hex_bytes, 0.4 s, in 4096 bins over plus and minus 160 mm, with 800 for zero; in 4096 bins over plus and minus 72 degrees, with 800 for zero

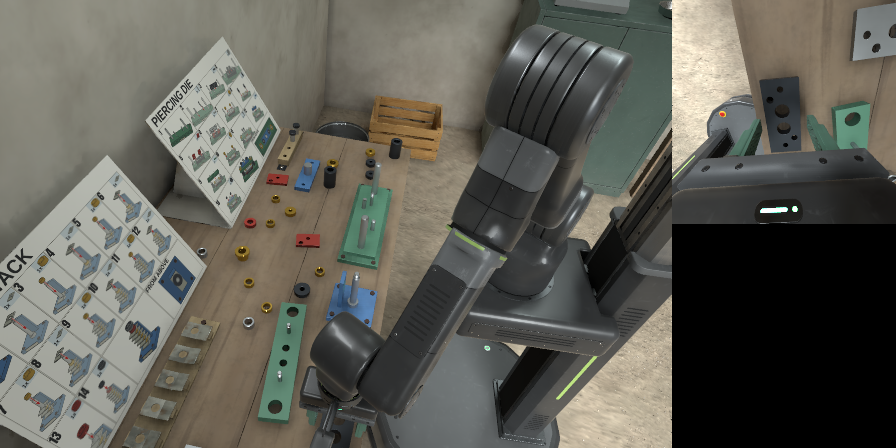R 45 738 300, 0 100 0, -97 0 22, 64. Base. Camera 775, 4 70 71, 100 -6 0

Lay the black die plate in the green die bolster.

7F280280B80080080069F800800800
